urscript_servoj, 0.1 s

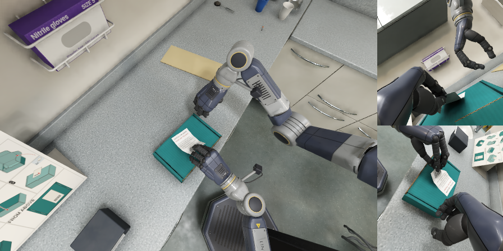R joints 43 49 -26 75 45 -109 -70, 505 -367 131, -4 -24 -97, 43 87 -24, 25, tips 15 27 125, 21 67 126, 4 66 125, -12 68 122, -27 70 109. L joints -27 20 -40 74 -80 -42 95, 494 -207 118, 74 -36 -57, -54 20 -82, 0, tips 14 -41 123, 21 -49 125, 5 -52 125, -11 -41 118, -28 -49 109. Torso joints 669. Base. Camera 499 -27 694, 9 -39 -91, -93 -37 6
servoj([0.7554, 0.8529, -0.4479, 1.3105, 0.7902, -1.9063, -1.2289]) # right
rq_move(189) # right
set_thumb([0.015, 0.027, 0.125]) # right
set_index([0.021, 0.067, 0.126]) # right
set_middle([0.004, 0.066, 0.125]) # right
set_ring([-0.012, 0.068, 0.122]) # right
set_little([-0.027, 0.070, 0.109]) # right
servoj([-0.4761, 0.3529, -0.7022, 1.2986, -1.4035, -0.7289, 1.6581]) # left
rq_move(255) # left
set_thumb([0.014, -0.041, 0.123]) # left
set_index([0.021, -0.049, 0.125]) # left
set_middle([0.005, -0.052, 0.125]) # left
set_ring([-0.011, -0.041, 0.118]) # left
set_little([-0.028, -0.049, 0.109]) # left
set_torso([0.669])
set_base([0.000, 0.000, 0.0000])

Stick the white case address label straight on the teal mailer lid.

servoj([0.7577, 0.8512, -0.4473, 1.3160, 0.7909, -1.9090, -1.2283]) # right
rq_move(188) # right
set_index([0.021, 0.067, 0.125]) # right
servoj([-0.4879, 0.3949, -0.6761, 1.3216, -1.2938, -0.7214, 1.5542]) # left
rq_move(254) # left
set_thumb([0.022, -0.075, 0.103]) # left
set_index([0.018, -0.020, 0.109]) # left
set_middle([0.006, -0.037, 0.116]) # left
set_ring([-0.011, -0.043, 0.119]) # left
set_little([-0.027, -0.049, 0.109]) # left
set_base([0.000, 0.000, -0.0001])
